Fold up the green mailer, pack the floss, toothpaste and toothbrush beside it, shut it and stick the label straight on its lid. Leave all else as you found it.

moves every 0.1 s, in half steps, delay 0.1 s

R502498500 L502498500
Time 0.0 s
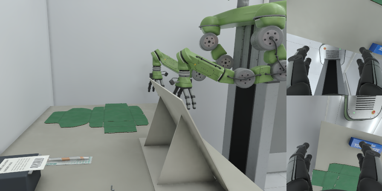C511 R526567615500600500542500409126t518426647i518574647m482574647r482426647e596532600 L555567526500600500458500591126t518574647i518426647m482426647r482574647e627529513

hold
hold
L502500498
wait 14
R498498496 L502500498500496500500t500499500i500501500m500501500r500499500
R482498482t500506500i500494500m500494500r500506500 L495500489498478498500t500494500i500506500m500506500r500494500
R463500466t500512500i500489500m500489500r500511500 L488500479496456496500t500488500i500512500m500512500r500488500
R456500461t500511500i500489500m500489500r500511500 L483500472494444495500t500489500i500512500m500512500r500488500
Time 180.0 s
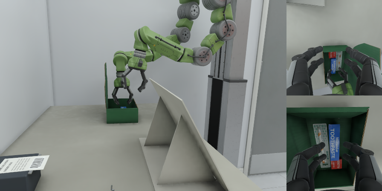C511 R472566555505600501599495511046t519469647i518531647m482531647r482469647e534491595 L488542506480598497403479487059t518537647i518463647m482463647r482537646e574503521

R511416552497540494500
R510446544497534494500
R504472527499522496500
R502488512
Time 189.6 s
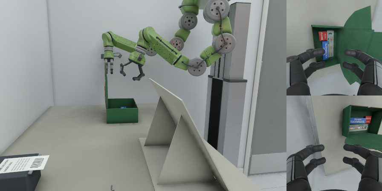C511 R444535608504596471513471405043t518470631i518529631m482529631r482470631e517493623 L481534535460591495409460487044t518530630i518470631m482470631r482529631e572517527

R502508500e498508502 L502510500e498510502
R504508499e498508502 L502508500e498508502
R502504498e498508502 L502506498e498508502
R504510499e498510502 L502510498e498510500
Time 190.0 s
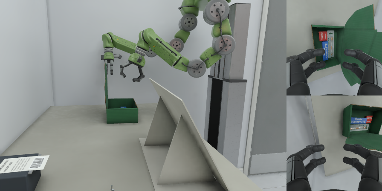C511 R444537608504596471513471405043t518470631i518529631m482529631r482470631e516495623 L481536536460591495409460487044t518530630i518470631m482470631r482529631e571519527

R502510500e496510501 L502510498e498510502
R502508500e496508501 L502508500e498510502
R502508500e496508501 L502508500e498510502
R504508499e498508502 L502508500e498510502
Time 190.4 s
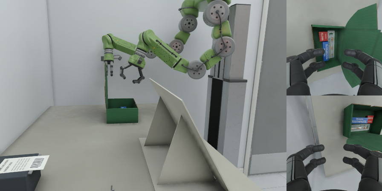C511 R444539608504596471513471405043t518470631i518529631m482529631r482470631e516497623 L481539536460591495409460487044t518530630i518470631m482470631r482529631e571521527

R504508499e498508502 L502508498e498510502
R502504498e496508501 L502506498e498508502
R502506500e496508501 L502508498e498508502
R502508500e498508502 L502510500e500510500
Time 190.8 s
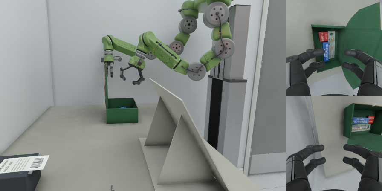C511 R444541608504596471513471405043t518470631i518529631m482529631r482470631e516499623 L481540535460591495409460487044t518530630i518470631m482470631r482529631e571522527

R504510501e498508502 L502510500e500510502
R504508499e498508502 L502508500e498508502
R502506498e496508501 L502506498e498508502
R502506498e496508501 L502506498e498508502
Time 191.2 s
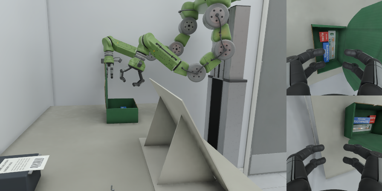C511 R444543608504596471513471405043t518470631i518529631m482529631r482470631e517501623 L481542536460591495409460487044t518530630i518470631m482470631r482529631e572524527

R502506498e496506501 L504506499e498508502
R502504500e498506502 L502506500e498508502
R502504500e496506501 L502506500e498508502
R502506500e498508502 L502506500e498508502
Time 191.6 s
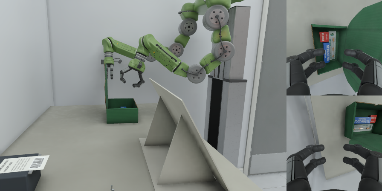C511 R444545608504596471513471405043t518470631i518529631m482529631r482470631e516502623 L481544535460591495409460487044t518530630i518470631m482470631r482529631e571526527

R504506499e498506502 L502506500e498508502
R504506499e498506502 L502506498e498508502
R502506498e496506501 L502506498e498508502
R502510500e496510501 L502510498e500510500
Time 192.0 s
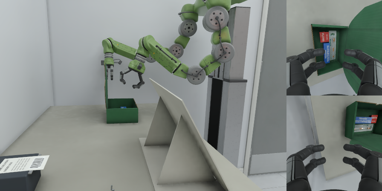C511 R444546608504596471513471405043t518470631i518529631m482529631r482470631e517504623 L481545535460591495409460487044t518530630i518470631m482470631r482529631e571527527

R502508500e496510501 L502510500e500510502
R502506500e498508502 L502508500e498510502
R502506498e498508502 L502508500e498510502
R504508499e498508502 L502508498e498510502
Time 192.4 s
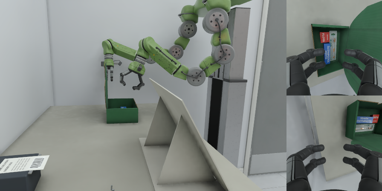C511 R444548608504596471513471405043t518470631i518529631m482529631r482470631e516506623 L481548536460591495409460487044t518530630i518470631m482470631r482529631e571530527

R504508499e498508502 L502508498e498508502
R502506500e498506502 L502506498e498506502
R502506500e496506501 L502506500e498506502
R502504500e496506501 L502506500e498508502
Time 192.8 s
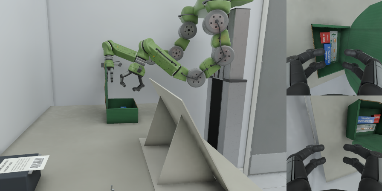C511 R444550608504596471513471405043t518470631i518529631m482529631r482470631e517508623 L481549535460591495409460487044t518530630i518470631m482470631r482529631e571531527

R502506498e498508502 L502508500e498510502
R502506498e498508502 L502508498e498510502
R504506499e498508502 L502506498e498508502
R504506501e498506502 L502506498e498506502
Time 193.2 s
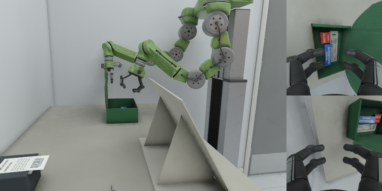C511 R444552608504596471513471405043t518470631i518529631m482529631r482470631e516509623 L481551535460591495409460487044t518530630i518470631m482470631r482529631e571533527

R502506500e498506502 L504506501e500506502
R502506500e496506501 L504506501e498506502
R502506498e496508501 L502508500e498508502
R502506498e498508502 L500508498e498508502
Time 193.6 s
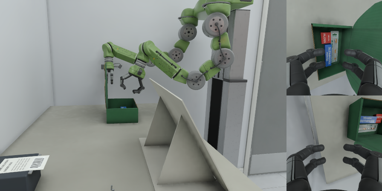C511 R444553608504596471513471405043t518470631i518529631m482529631r482470631e516511623 L481553536460591495409460487044t518530630i518470631m482470631r482529631e571535527

R502506498e498506502 L502506498e498508502
R502504500e498506502 L502504500e498508502
R504506501e498508502 L502506500e498508502
R504506501e498508502 L502508500e498508502
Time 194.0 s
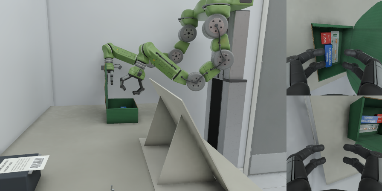C511 R444555608504596471513471405043t518470631i518529631m482529631r482470631e516513623 L481554536460591495409460487044t518530630i518470631m482470631r482529631e571536527

R502508500e498508502 L502508498e500508500
R502506498e496506501 L502506498e498508502
Re496504501 Le496506501
L502500500
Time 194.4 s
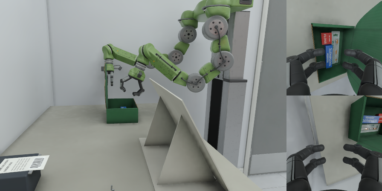C511 R444556608504596471513471405043t518470631i518529631m482529631r482470631e516514623 L481556535460591495409460487044t518530630i518470631m482470631r482529631e571538527

R502498500e496500501 Le498502502
Re496502501
hold
R502498498
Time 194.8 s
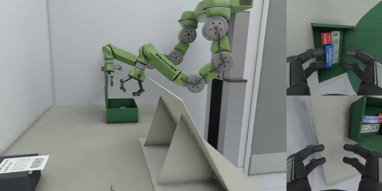C511 R444556608504596471513471405043t518470631i518529631m482529631r482470631e516515623 L481556536460591495409460487044t518530630i518470631m482470631r482529631e571538527

hold
R501504496 L502510498
R497516492498500500500 L504526499
R493526489 L504540499
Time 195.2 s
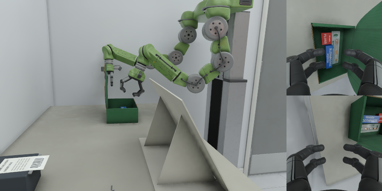C511 R443558607504596471513471405043t518470631i518529631m482529631r482470631e516516623 L481558535460591495409460487044t518530630i518470631m482470631r482529631e572539527

R492528487498500500500 L504542501
R492524485496500501500 L502542500
R496522481494500501500 L504538499
R501516474492500501500 L504532499500500502500
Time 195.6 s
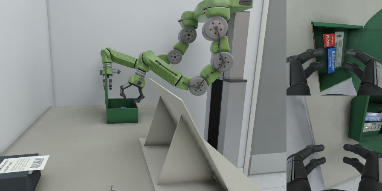C511 R441564604504595468513468406043t518470631i518529631m482529631r482470631e515518622 L481567535460592495409460487044t518530630i518470631m482470631r482529631e575543526

R504508468490500499500 L504526501
R509504467488500498500 L504520501
R513502465488500498500 L504520501
R528504473490500499500 L502522500
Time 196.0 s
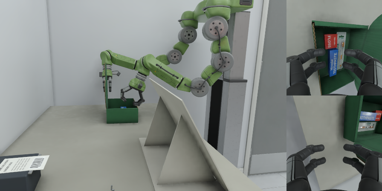C511 R442565598505592462513462408043t518470631i518529631m482529631r482470631e515519622 L482570535459591495410459487042t518530630i518472629m482472629r482529631e577544526

R547502484492500499500 Li500497502m500497502
R562502488 Li500496503m500496503
R569502483496500499500 Li500495504m500494503
R565502466494500499500 Li500494504m500494504
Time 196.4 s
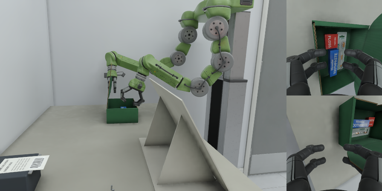C511 R454565594505591458512457410043t518470631i518529631m482527630r482470631e526527621 L482570536460592495409460488040t518530630i518473629m482474629r482529631e576543526

R554502447492498499500m500503500 Li500493504m500493504
R533504432492498497500m500506501
R510504423m500509502 Li500493504m500493504
R484502423m500508502
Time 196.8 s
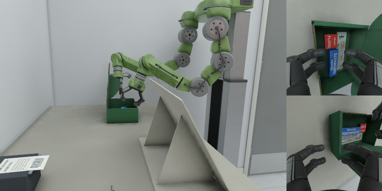C511 R461566584505588453511453412043t518470631i518530631m482526629r482470631e532531619 L481570536460592495409460488042t518530630i518472629m482472629r482529631e576543526

R469500429m500507502 Li500493504m500493504
R463500443 Li500492504m500493504
R463498459m500504501 Lm500492504
R469498476
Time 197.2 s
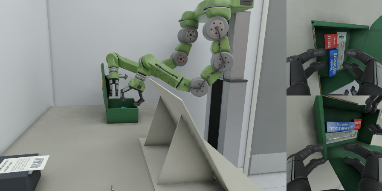C511 R455566571506588454512453412043t518470631i518530631m482532631r482470631e526529613 L481570535460592495409460487042t518530630i518472630m482472630r482529631e575543526

R479498489m500502500
R491500495m500501500 Li500492504
R496500497 Lm500492503
Rm500501500
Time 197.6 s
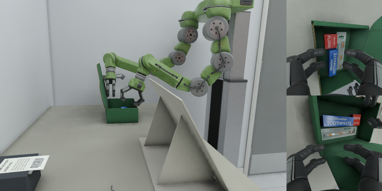C511 R452566569506588454512453412043t518470631i518530631m482532631r482470631e522526611 L481570535460592495409460487043t518530630i518471631m482471631r482529631e575543526

Rm500500501
R498500500 Li500492503
Li500491503
R509500507m500499500
R528500520 Lm500491503
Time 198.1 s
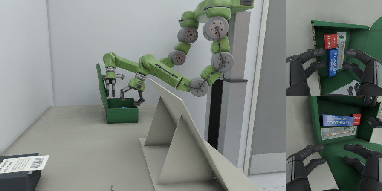C511 R451566569506588454512453412043t518470631i518530631m482531631r482470631e522526611 L481570535460592495409460487043t518530630i518471631m482471631r482529631e575543526

R546500532
R557500540m500499499
R565500541m500499499
R570500538
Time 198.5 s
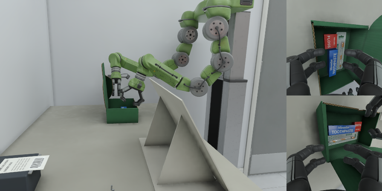C511 R461566575505588454512453412043t518470631i518530631m482530631r482470631e529531614 L481570535460592495409460487044t518530630i518471631m482470631r482529631e575543526

R563500545
R545500555
R527500554
R516500543502498498500
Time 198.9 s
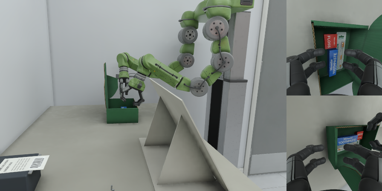C511 R472565585505588454512453412043t518470631i518530631m482530630r482470631e540535618 L481570535460592495409460487044t518530630i518471631m482470631r482529631e575543526

R509500523
R503502508
hold
hold
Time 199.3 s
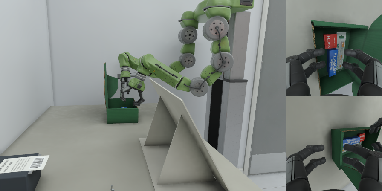C511 R474566589506589454512454412043t518470631i518530631m482530630r482470631e542535620 L481570535460592495409460487044t518530630i518470631m482470631r482529631e575543526

R500500500
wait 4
R498500498 Lm500492502
hold
hold
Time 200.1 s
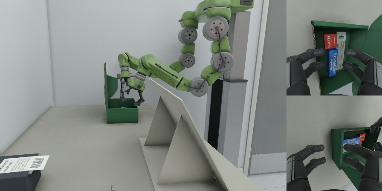C511 R473566589506589455512454412043t518470631i518530631m482530630r482470631e542535620 L481570535460592495409460487044t518530630i518470631m482470631r482529631e575543526

R502498498502498502500 L506518499m500493503
R514490488509482511500 L506494499
R528480475515464520500 L504470499
R535472468519452525500 L503456492502496502500
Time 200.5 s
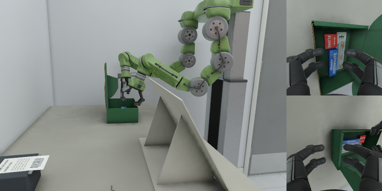C511 R475564587505592460526460412043t518470631i518530631m482530630r482470631e545534618 L481568535461592495409460487050t518530630i518464633m482465633r482529631e575543526

R539470467521450525500 L503454480504488499500i500503498m500503498
R537474467521452525500e535470482 L504470458511472493500i500506497m500506497e486492500
R533478466521452525500 L502484440516458488500i500507497
R527482467519452525500 L499492429520450485500
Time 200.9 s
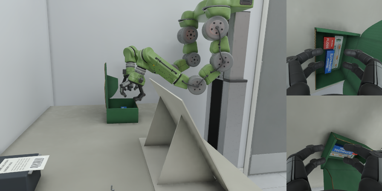C511 R482559581500596473557478421043t518470631i518530631m482530630r482470631e550530615 L482561530464593495411464473047t518530630i518467631m482468631r482529631e572541526

R521488466519452525500 L498496425520448485500
R513492465519452527500 L496494425520446485500m500501500
R509496463519452527500 L496494427521446483500
R503504462521452527500 L492496426521446483500
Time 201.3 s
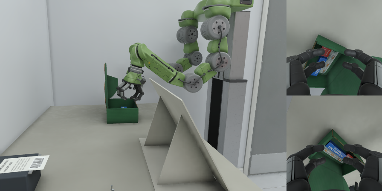C511 R485557574487598486585504448043t518470631i518530631m482530630r482470631e556528612 L481560512478598499427483433044t518530630i518470630m482470631r482529631e562536521

R495510461521452527500 L488498428518448484500
R489514460521452525500 L483502429518448484500
R483518461519452525500 L479504431519448482500
R481520461519452527500 L473506432519446482500
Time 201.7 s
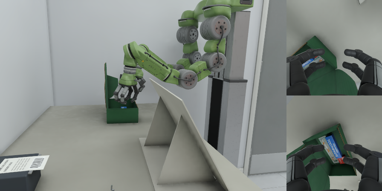C511 R482560566473596494595526482043t518470631i518530631m482530630r482470631e558530609 L478561498490599507456502410044t518530630i518470630m482470631r482529631e552530513

R483520463517454526500 L471506433519446482500
R488514472513464520500 L468506435516448484500
R492510483508476513500 L466506441516452486500
L460506454515458490500
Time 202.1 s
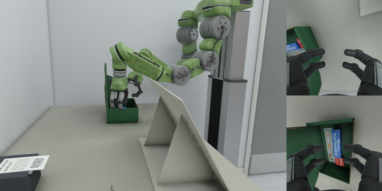C511 R479563560461592495592539509043t518470631i518530631m482530630r482470631e560533608 L472562486497599516489516402044t518530630i518470630m482470631r482529631e543525505

R500502500 L456504470513466494500
R502500502500500500500 L459502486510476499500
L470500498506486501500
L486498502502494502500
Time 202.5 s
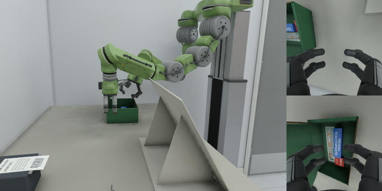C511 R478563559460591495591540512043t518470631i518530631m482530630r482470631e560533608 L463564480498597525512526404044t518530630i518470630m482470631r482529631e534521497

L496496503
hold
hold
hold
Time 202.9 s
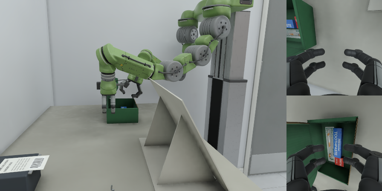C511 R478563559460592495591540512043t518470631i518530631m482530630r482470631e560533608 L462564480496597526513526404044t518530630i518470630m482470631r482529631e532520496

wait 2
R503498504 L501498504
hold
R501498504 L503498504
hold
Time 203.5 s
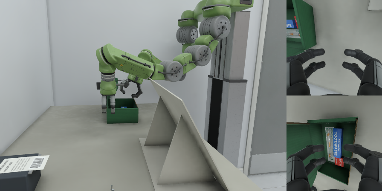C511 R479563559460592495591540512043t518470631i518530631m482530630r482470631e560533608 L462564480496597526513526404044t518530630i518470630m482470631r482529631e532520496

hold
R504514503 L489500505502500500500
R506528503500500502500 L476500511504502501500
R506530503 L475500519506502501500
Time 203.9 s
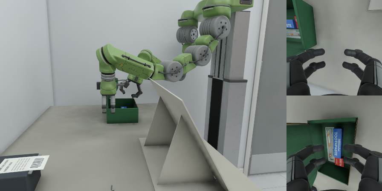C511 R479565559460591495591540512043t518470631i518530631m482530630r482470631e561534608 L460564481497596527513527404044t518530630i518470630m482470631r482529631e531519496

R504524503 L482500526508500501500
R504518503 L492502531510500501500
R504516501 L497502536510500501500
R504516501 L505502535510500503500
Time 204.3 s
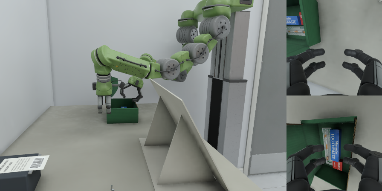C511 R479570560459591495590541512043t518470631i518529630m482529630r482470631e562536609 L457565486496595532512533406044t518530630i518470630m482470631r482529631e529518497

R502520500m500501501 L516502534508500503500
R502520502i500503502 L539502527506500501500
Rm500504503 L557502526506500501500
Ri500505503 L562504535506500501500
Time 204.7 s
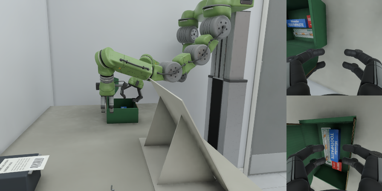C511 R479570560460591494591540512040t518470631i518526629m482526629r482470631e562536609 L462565493495593537511537408044t518530630i518470630m482470631r482529631e536525500

Ri500506503m500506503 L554504548508500499500
Ri500507504m500506504 L538502564510502499500
Ri500507504m500507504 L519504571512502500500m500496501
Ri500508504 L494506578510504499500m500493502
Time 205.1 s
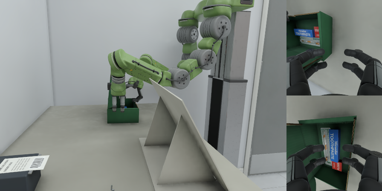C511 R479570560460592494591540512041t518470631i518527629m482527629r482470631e561536609 L471565500493591541512541410044t518530630i518470630m482475629r482529631e543531504

Rm500507504 L470504573506502499500m500493501
Ri500508504m500507504 L453500562504502501500m500494501
Ri500508504m500508504 L447500549m500494501
Ri500509504 L451498534
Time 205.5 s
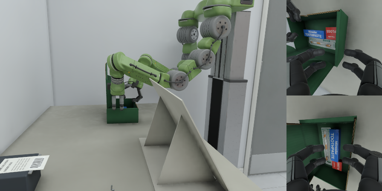C511 R479570559460592494591540512041t518470631i518528630m482528630r482470631e561535609 L467566515494588546511547412044t518530630i518470630m482471630r482529631e541532508

L463498519
Rm500508504 L477498509
Ri500509503 L488500502m500499500
Rm500508503
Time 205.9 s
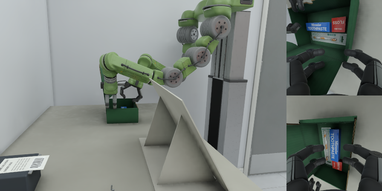C511 R479570559460592494591540512042t518470631i518528631m482528631r482470631e561535609 L459566520494588547511547412044t518530630i518470630m482468631r482529631e535529509

Ri500509503m500509503 Lm500500501
Ri500510503
hold
L500500500m500501500
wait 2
L506500497
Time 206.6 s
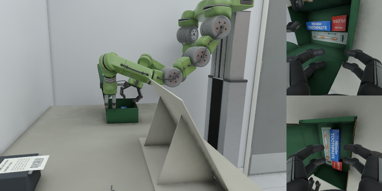C511 R479570559460592494591540512043t518470631i518529631m482530631r482470631e561535609 L458566520494588547510547412044t518530630i518470630m482469631r482529631e534529509

L524500489
L545500482m500501500
L561500480
Ri500509503 L571500479m500501499
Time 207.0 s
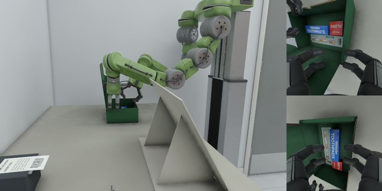C511 R479570559461592494591540512044t518470631i518530631m482530631r482470631e561535609 L466566517493588546511547412044t518530630i518470630m482470631r482529631e541533509

L577500482m500501499
L578500488
L561502494
L540500499
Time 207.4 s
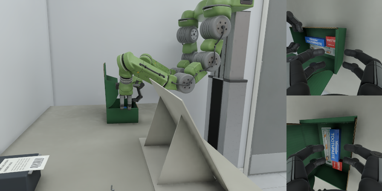C511 R479570559461592494591540512044t518470631i518530631m482530631r482470631e561535609 L479566514493588546511547412044t518530630i518470630m482471630r482529631e550536509

L518500500
hold
hold
hold
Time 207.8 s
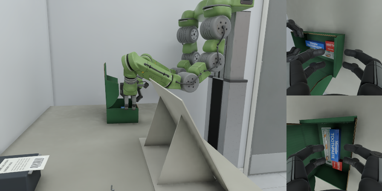C511 R479570559461592494591540512044t518470631i518530631m482530631r482470631e561535609 L483566514494588546511547412044t518530630i518470630m482471630r482529631e555535510

hold
Rm500507503
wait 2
L500500500
hold
Rm500506503
Ri500508504
hold
R504508501e511512508 L501500496501510506500e504490499
R502484500 L501498490502530518500
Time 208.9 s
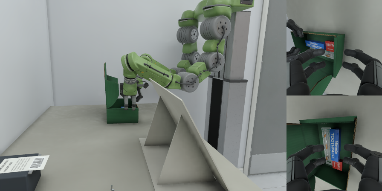C511 R479570559461592494591540512044t518470631i518530631m482530631r482470631e561536608 L483566514494588547510547412044t518530630i518470630m482471630r482529631e555534510

R496452497499502504500 L502494484500546528500
R489422492499504506500i500501500m500500499 L506492483500550532500
R478402487499502506500i500495497m500495498 L506490485500550532500
R466392481499500506500i500493496m500495497 L504490486500550532500
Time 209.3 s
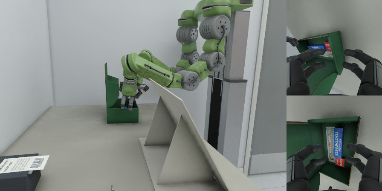C511 R477559558459591495590541511050t518470631i518536634m482535633r482470631e557531605 L483565511492587549474546415044t518530630i518470630m482471630r482529631e556532509

R459386478499500506500m500496498 L498488486500552532500
R457386476499500506500 L494488487500552530500
R457384476499500506500 L491484491498550530500
R457384476499500506500 L489480494498550532500
